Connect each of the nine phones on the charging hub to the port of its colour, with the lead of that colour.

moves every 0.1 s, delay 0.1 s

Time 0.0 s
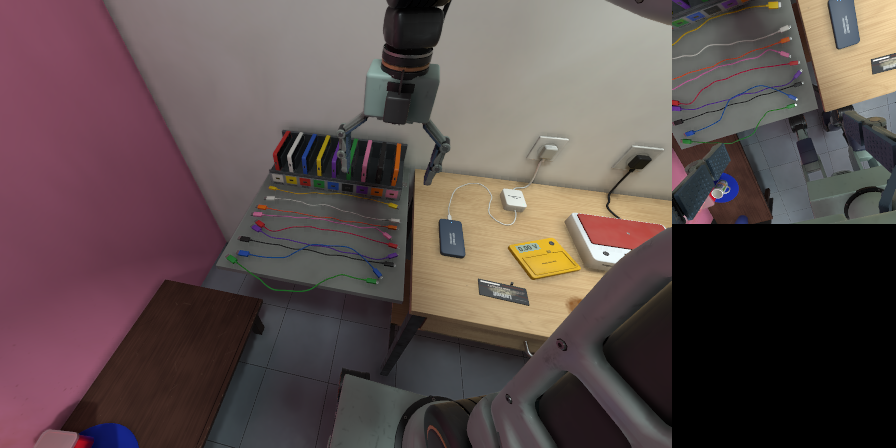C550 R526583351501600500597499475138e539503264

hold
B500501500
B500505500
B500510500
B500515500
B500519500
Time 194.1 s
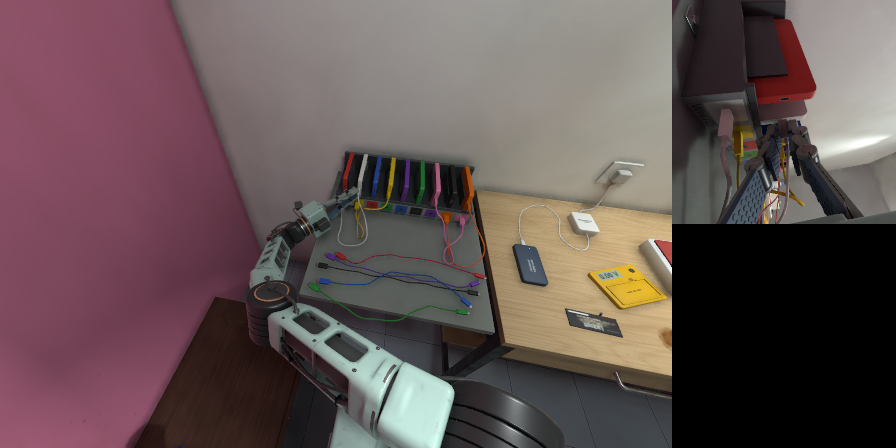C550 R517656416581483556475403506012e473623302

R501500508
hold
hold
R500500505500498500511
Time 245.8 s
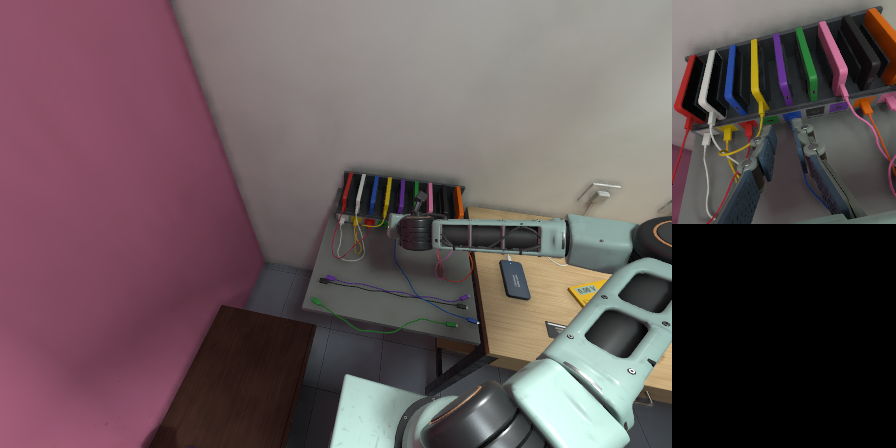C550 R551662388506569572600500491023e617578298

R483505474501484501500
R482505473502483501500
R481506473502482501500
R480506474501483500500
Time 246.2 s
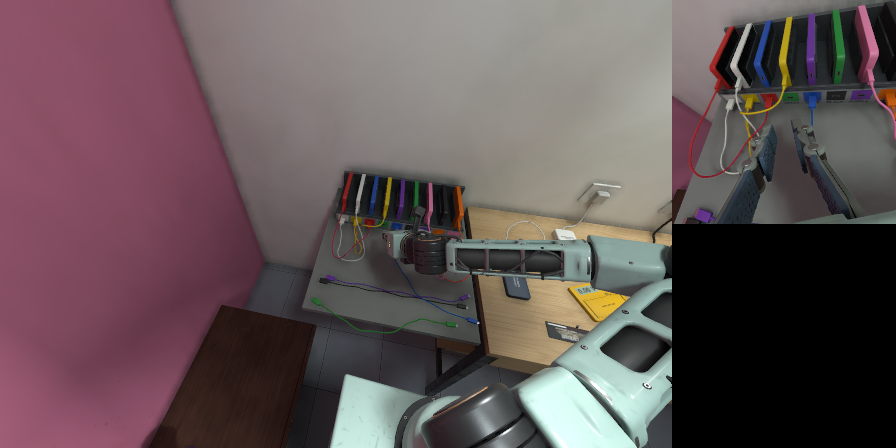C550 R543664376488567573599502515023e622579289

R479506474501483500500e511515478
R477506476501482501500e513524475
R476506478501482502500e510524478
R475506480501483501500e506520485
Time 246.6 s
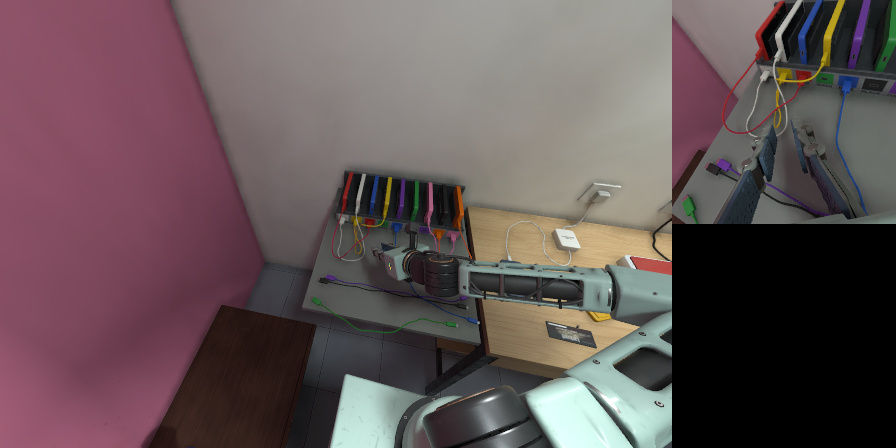C550 R534666367471566569593501538023e626585282

R473506480501483501500e504518490
R473505481501483501500e502515494
R473506482502482501500e499512499
R472506483502482501500e497509505
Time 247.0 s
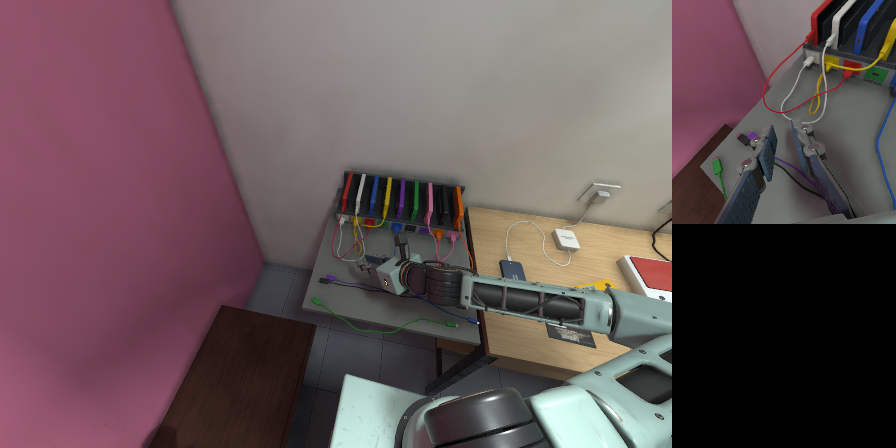C550 R523669358453564561580501560023e628594277

R471506483501483501500e498508508
R468507480501486500500e496518510
R464508477501489500500e492529512
R461511475500494500500e490542511
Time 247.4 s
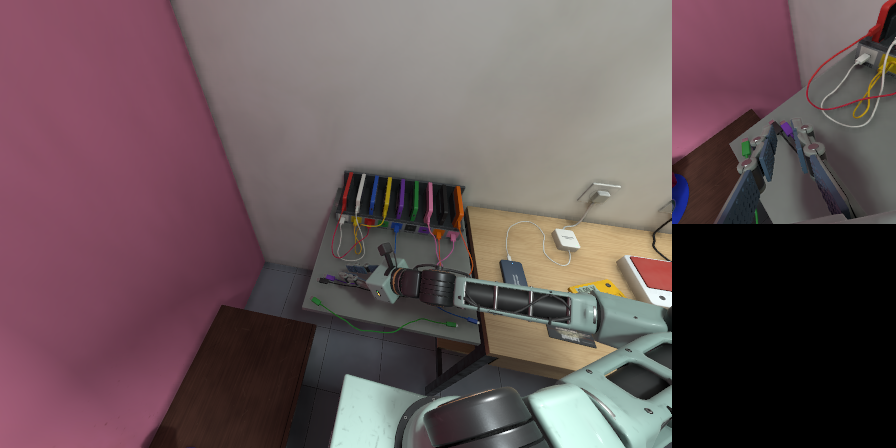C550 R510671350439562549562500578023e627599279

R463515477e486550509
R472521482
R481526487
R491525494
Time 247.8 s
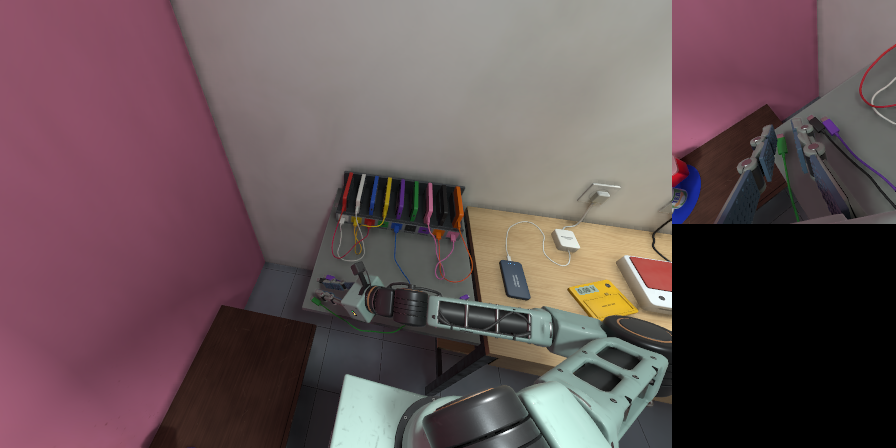C550 R493680340436562546558500581023e620624282

R497520498
R500511500
hold
hold
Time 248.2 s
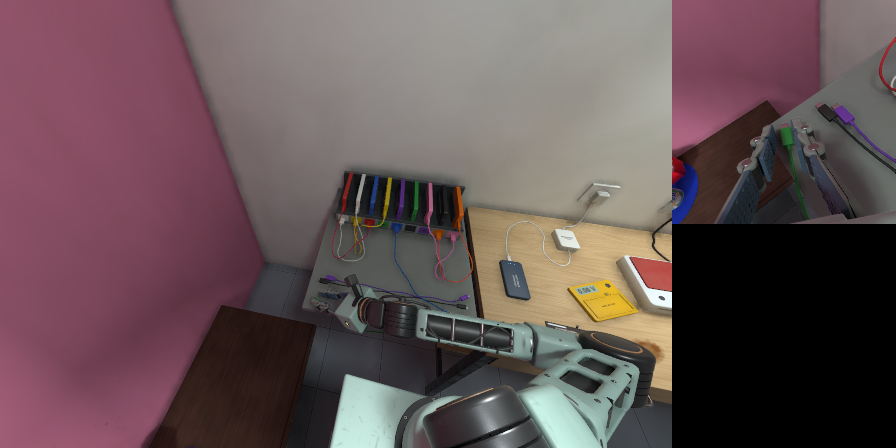C550 R492687339436561546558500581023e619629280

R500500500
R500501500
R498508501
R496515502
R497517502
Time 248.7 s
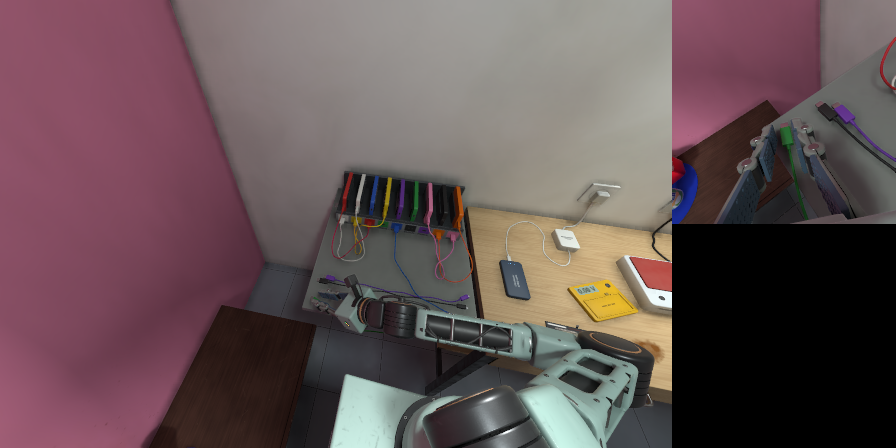C550 R491689339436562546558500581023e617631280

R499514501
R500508500
hold
hold
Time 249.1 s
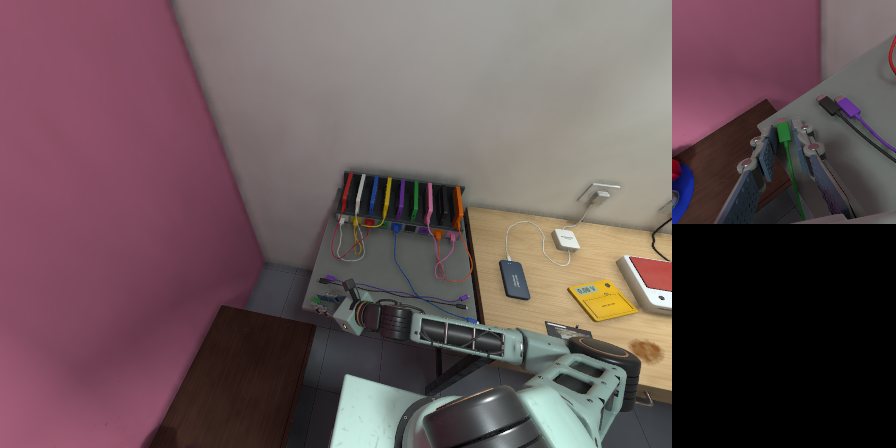C550 R490693340436561546558500581023e616633280

R500504500499500499490
R500504500499500499490
R500504500499500499490
R500504500499500500492
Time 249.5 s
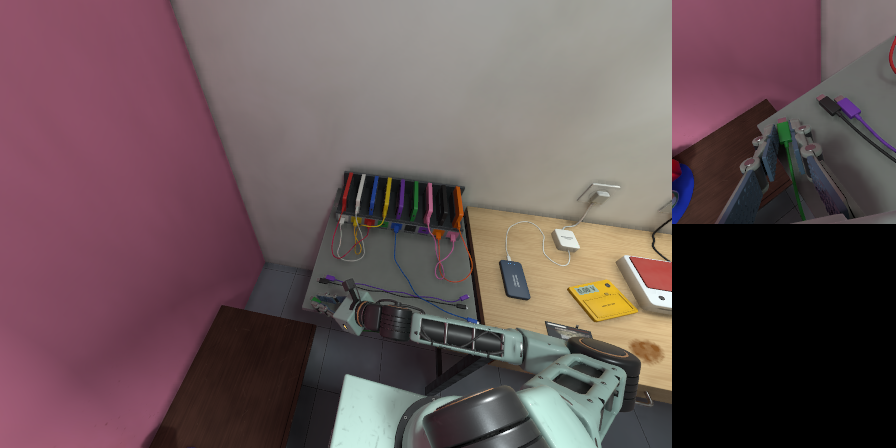C550 R490693340436561546558500581016e616633280

R500504500499500500492
R500504499499500499492
R500503499
hold
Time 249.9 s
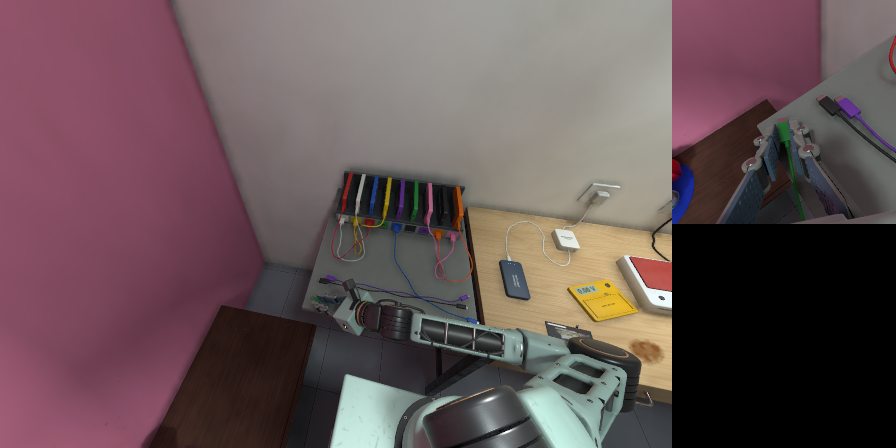C550 R490693340436561546558500581015e616633280

R503496500
R506485501
R509471503
R512462504
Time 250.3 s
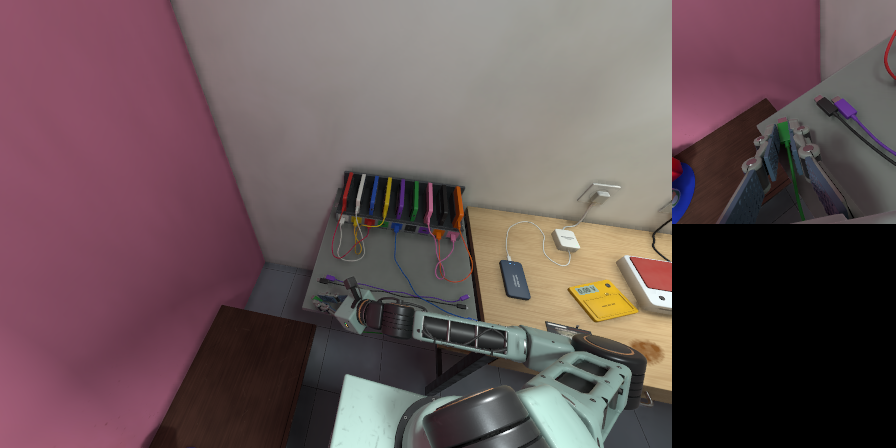C550 R492690340436562546558500581015e618630280

R515457506
R519455510
R523458515501501501500
R528463519501503501500
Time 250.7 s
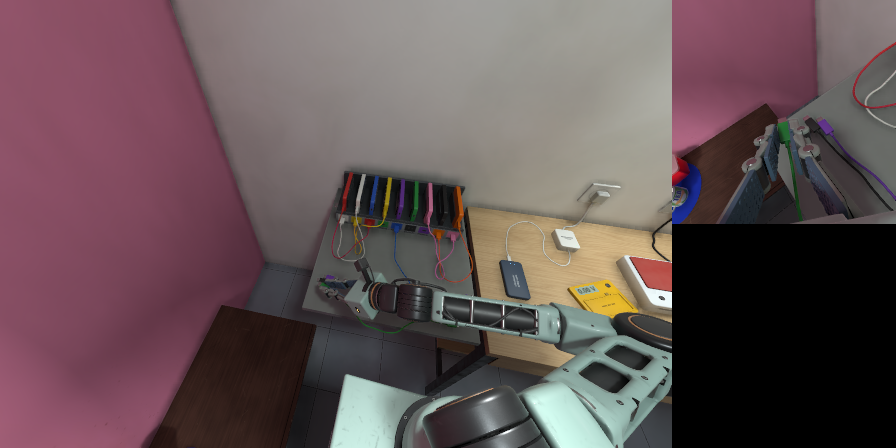C550 R499672343436562546558500581015e624611282

R532469524501507501500
R533476527500513500500e506478484
R533481528500517500500e506496483
R533482528501518500500
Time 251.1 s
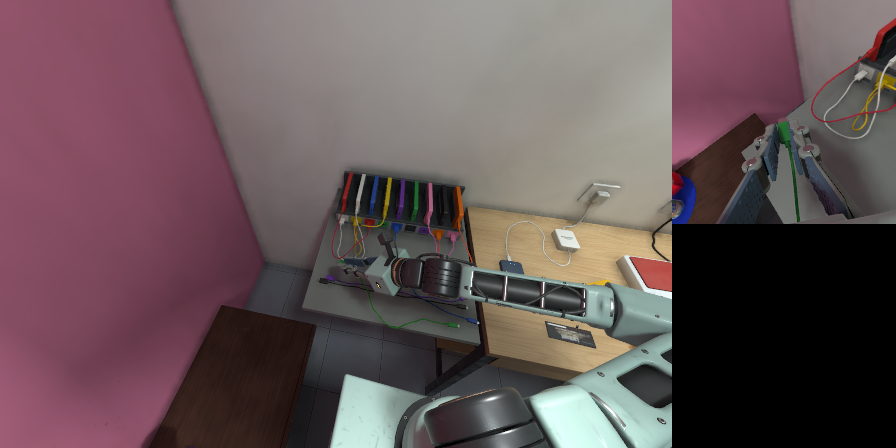C550 R514657354443562554569500572015e628592275

R533483528501519500500
R533486530501519500500
R532492532501519500500
R531499533501518500500
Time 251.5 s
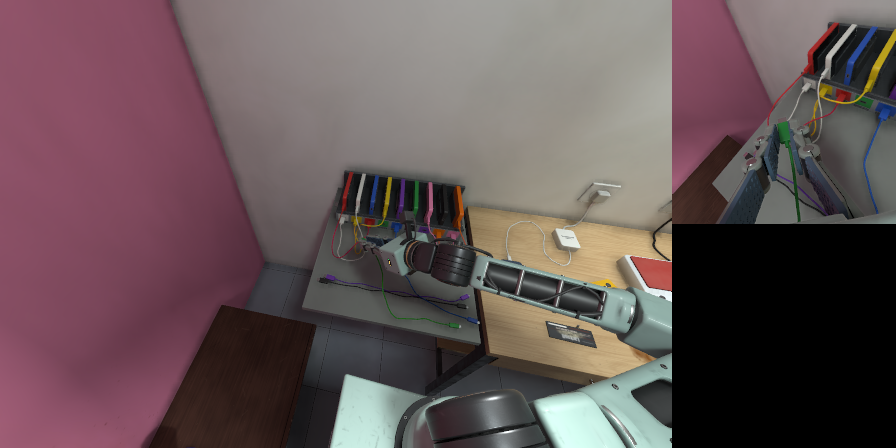C550 R527650365458562567585500553015e629594272

R530505534500518499500
R529511534500519499500
R527516533501519500500
R526520533501518500500
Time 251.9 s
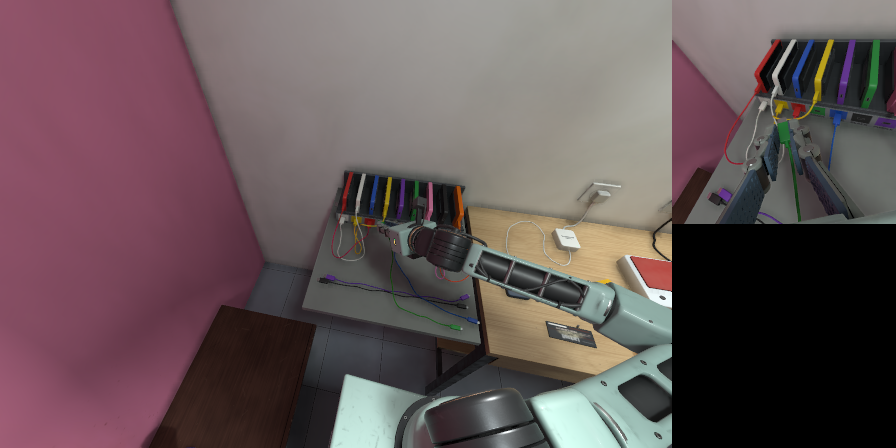C550 R540652380478562576596500528015e627603277

R523526531500518499500
R518533528500519499500e484514531
R511534521501516499500e484506531
R503529512500511499500e486502526
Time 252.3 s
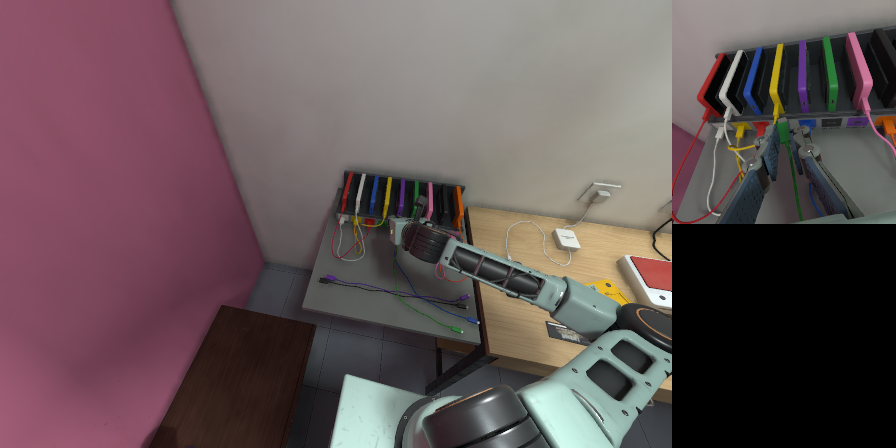C550 R551663393500561579600500500015e621613287

R498526506500509500500e486477534
R497524505500508500500e481445547
R497524507500507500500e471441551
R492527510499505500500e462456549
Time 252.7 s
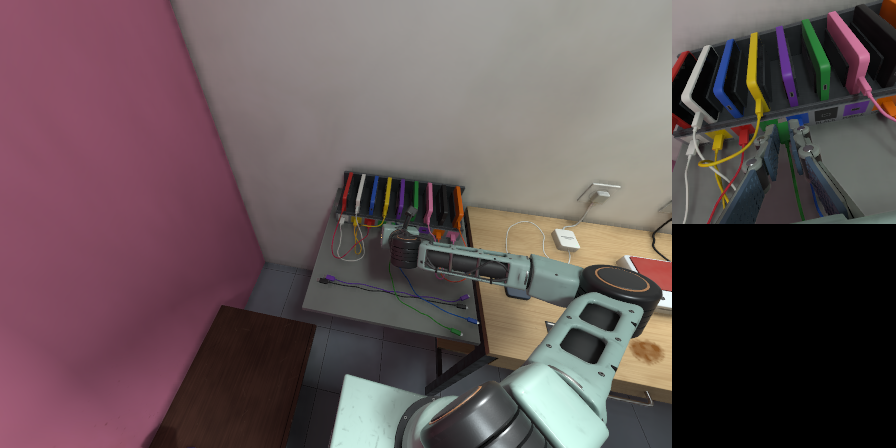C550 R551676398512560579599500485015e614603303

R487527512499503500500e461477541
R484519511e472497526
R487510507
R493504502
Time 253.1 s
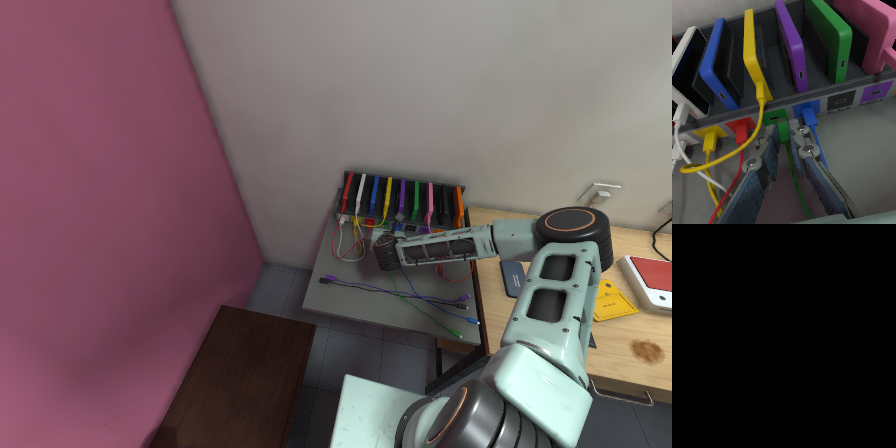C550 R546686402517561578598499480015e599592320

hold
hold
hold
hold
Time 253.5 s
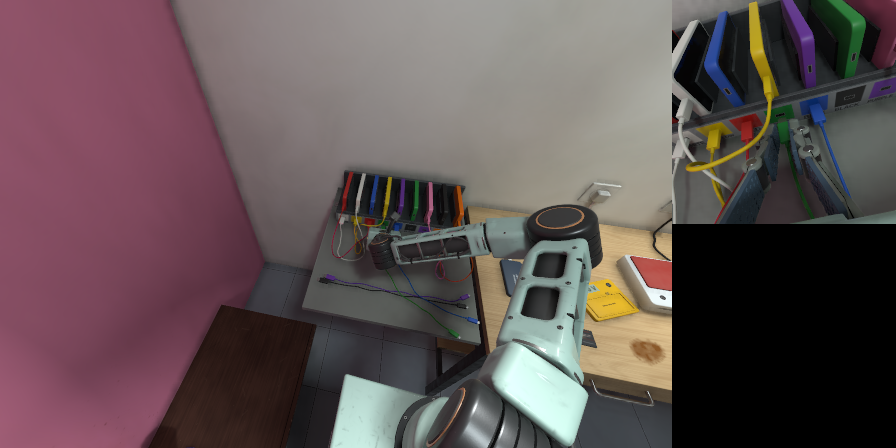C550 R544687403516561578598500480015e598593321

hold
hold
hold
hold
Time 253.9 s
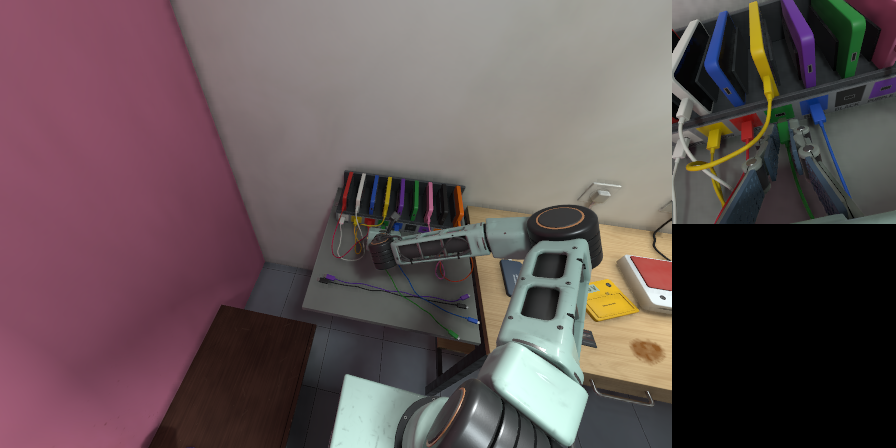C550 R544687403516561578598500480015e598593321

hold
hold
R500500503501501500500
R499500506501501499500e494498505
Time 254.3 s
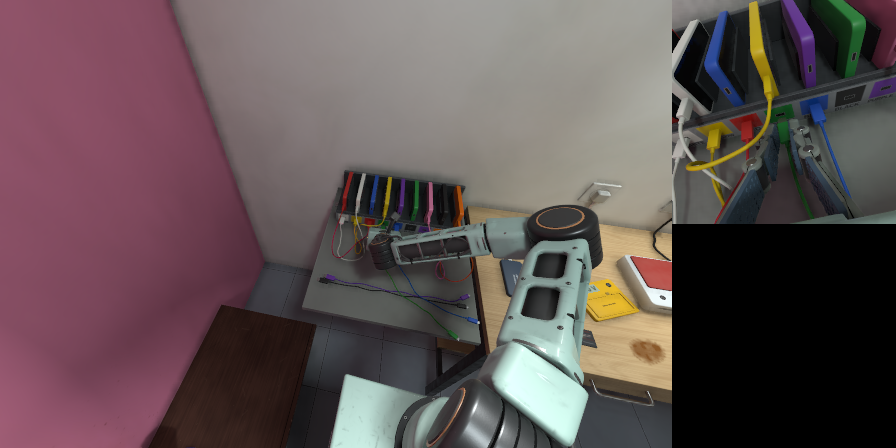C550 R544687403516561577598500480015e598593321

R499500505501500499500e495497504
R501500504
R502500503
R501500505
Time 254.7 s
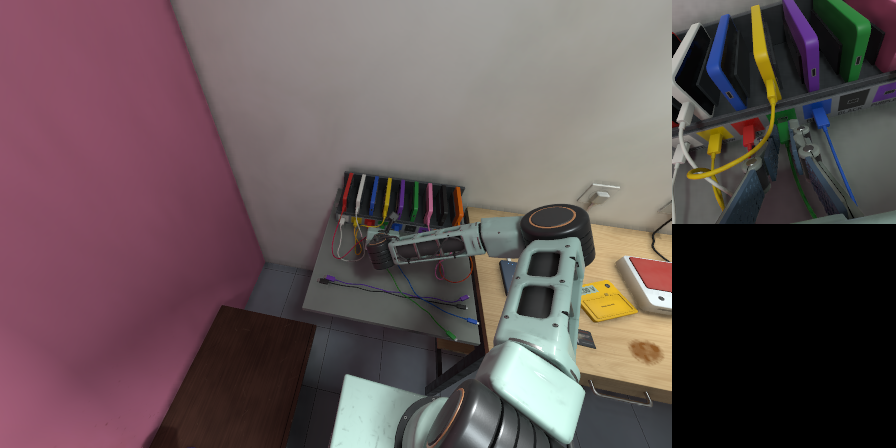C550 R544688405517560578598499479015e596594323

R502500507501500500500e498496502
R503499510e496495503
R504498513502500499500e493493505
R504498515e490492507
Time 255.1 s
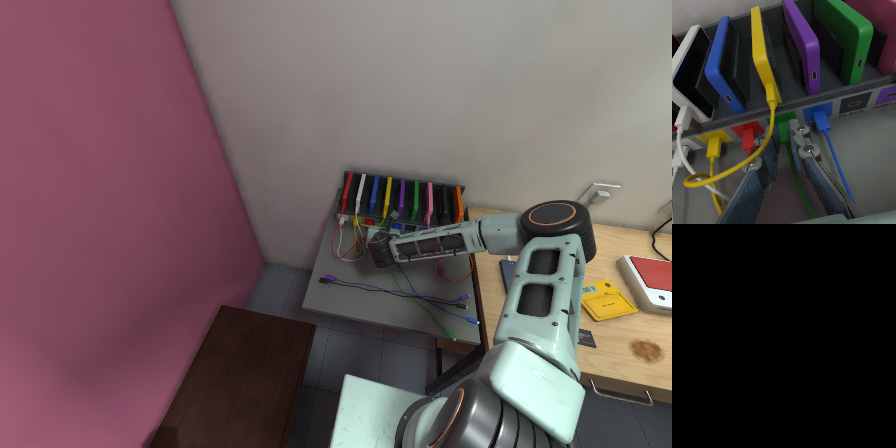C550 R545687407517560578598499480015e595591324

R505497516503501499500e490489507
R506496518504500499500e489490507
R505497516e492495505
R504497511503501499500
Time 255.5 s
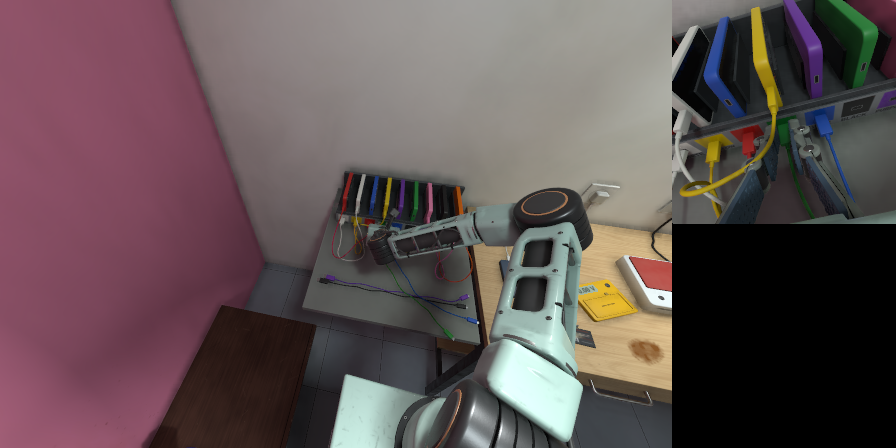C550 R545688409517560578598499480016e592587326

R503498507502501500500
R501499503501500500500
R500499500
R500500499500500500500
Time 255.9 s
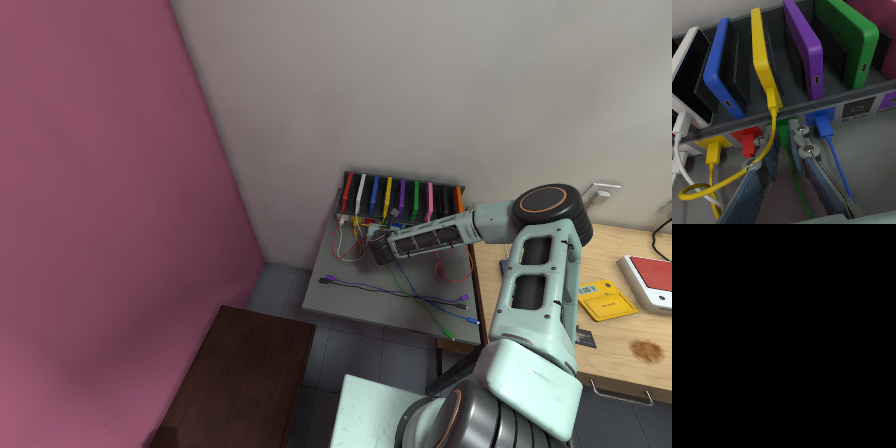C550 R545687408517560578598499480015e591586326

R500500498
hold
hold
Re492492504
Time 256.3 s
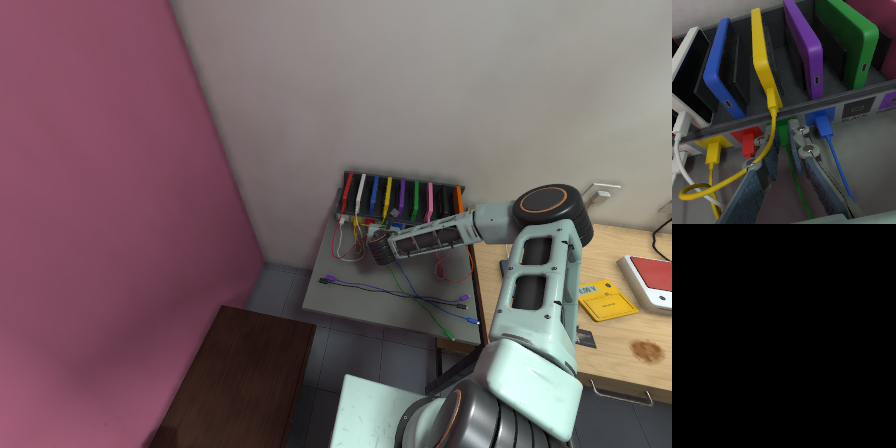C550 R545687408517560578598499480015e591586326

R499500498e480478510
Re471471513
Re465469513
Re462472512
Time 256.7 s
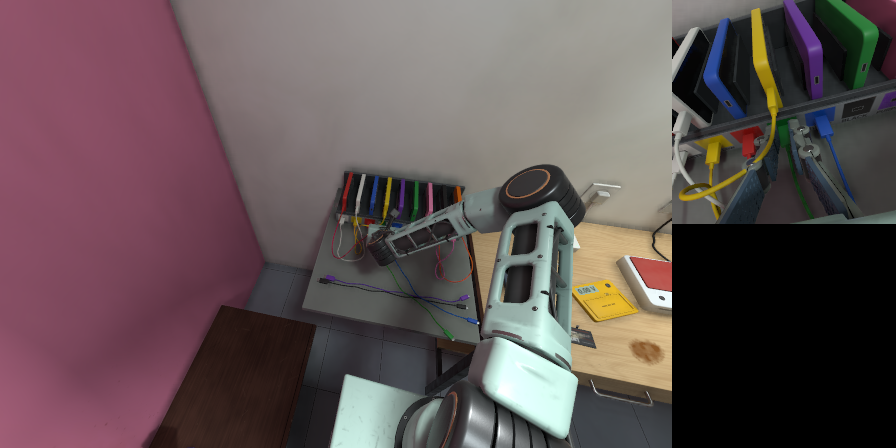C550 R545688408517560579598499480015e584579329

R499499498e461475510
Re461477508
R499499499e461480506
R499499499500500500510e464486505
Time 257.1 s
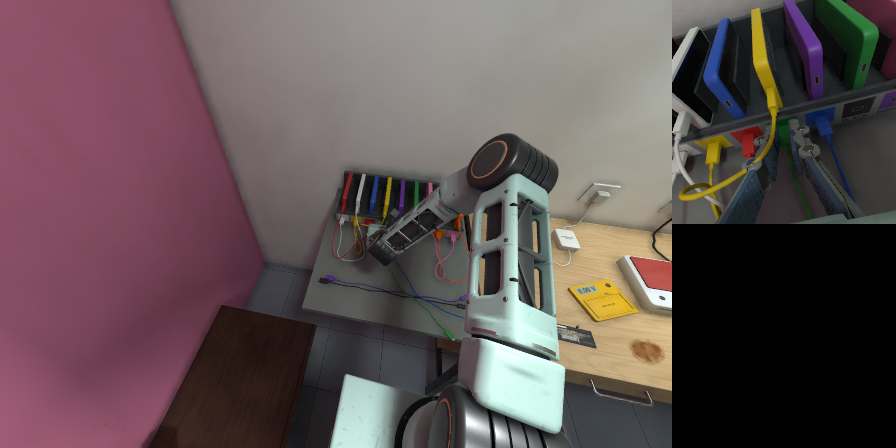C550 R545688408517560578598499480015e564566334

R499499500500500500506e480492502
R499498499
R500496492
R501494483500501500500
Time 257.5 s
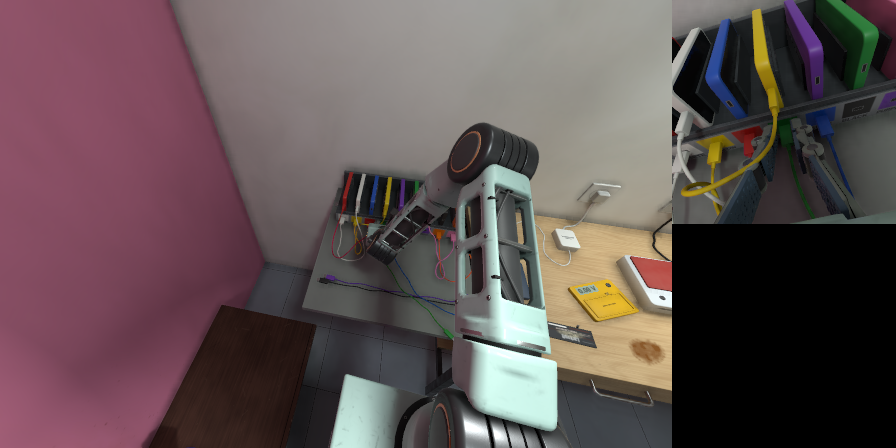C550 R545687407517560578598499480021e559563335

R506494474501504500500
R508495469500508500500
R504493470500513500500
R498490473500517499500
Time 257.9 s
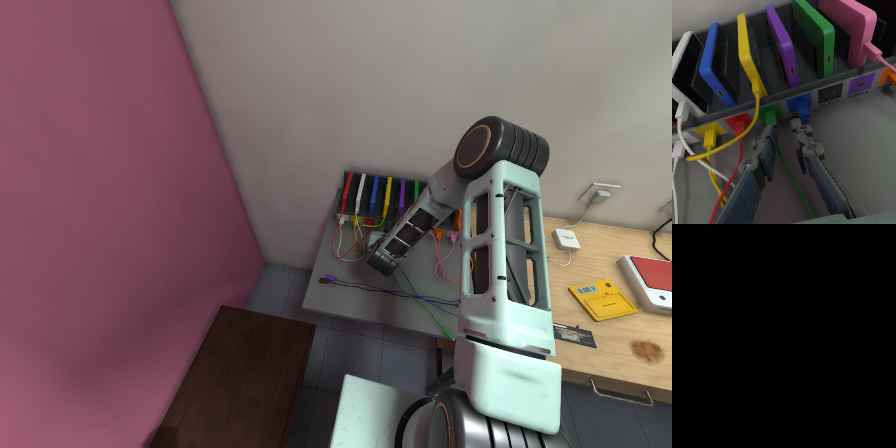C550 R547684396523560577596500471021e560560333

R496487476500518499500e476491501
R495482478500519499500
R495479481500519499500
R495478483500519500500
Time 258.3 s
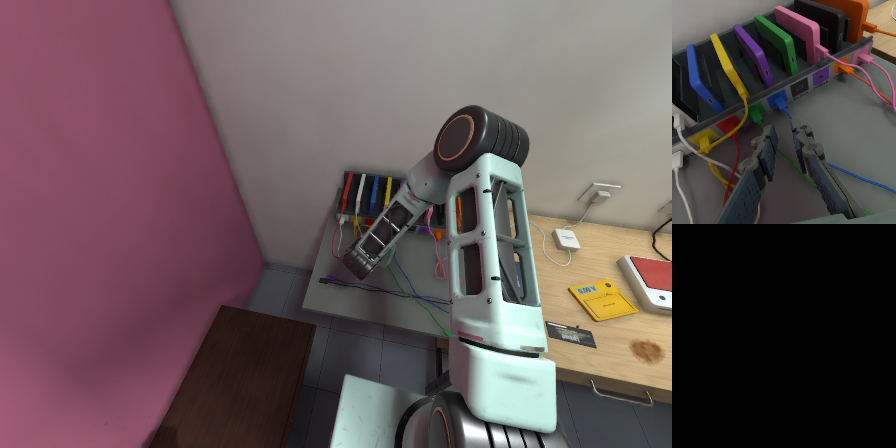C550 R545676384546559566583499444021e550555333

R498479483500519500500
R501482480500519500500
R505487478500519499500
R508492476500518499500
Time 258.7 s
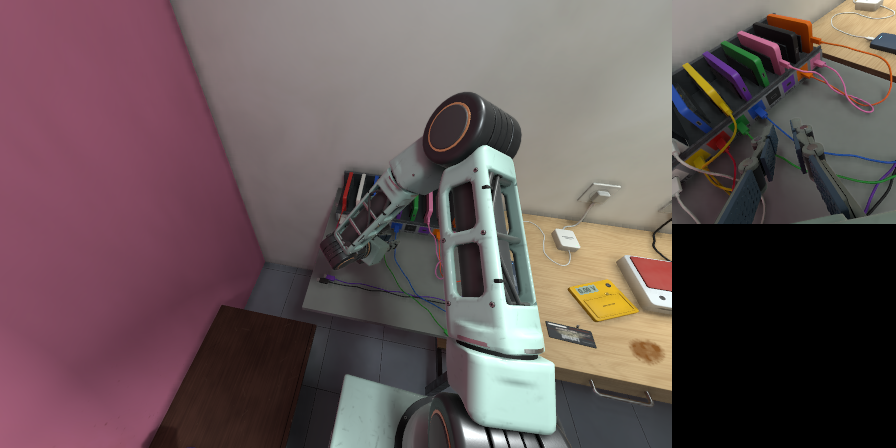C550 R545668376562559551564499423021e545551331

R511498476500518499500
R513501477500518500500
R513503476500519500500
R513504477500518499500e504510505
